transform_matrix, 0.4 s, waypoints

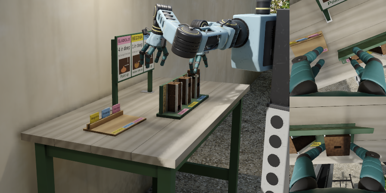R 395 9 155, 2 -1 -100, 36 -93 1, 51, tips 18 -33 131, 19 34 131, -19 92 115, -19 -92 115. L 351 371 239, 26 0 -97, 0 -100 0, 70, tips 18 43 131, 19 -43 131, -19 -43 131, -19 43 131. Base. Camera -868 1554 498, 71 -66 -24, -68 -73 0
right matrix: 0.934 0.357 0.018 0.395 0.357 -0.934 -0.006 0.009 0.015 0.013 -1.000 0.155; gripper: 0.051; thumb: 0.018 -0.033 0.131; index: 0.019 0.034 0.131; middle: -0.019 0.092 0.115; ring: -0.019 -0.092 0.115
left matrix: 0.965 0.001 0.261 0.351 0.001 -1.000 -0.002 0.371 0.261 0.002 -0.965 0.239; gripper: 0.070; thumb: 0.018 0.043 0.131; index: 0.019 -0.043 0.131; middle: -0.019 -0.043 0.131; ring: -0.019 0.043 0.131
base: 0.000 0.000 0.000

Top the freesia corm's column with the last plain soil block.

right matrix: 0.933 0.357 0.029 0.395 0.358 -0.934 -0.006 0.009 0.025 0.016 -1.000 0.149; gripper: 0.037; thumb: 0.018 -0.026 0.130; index: 0.019 0.021 0.129
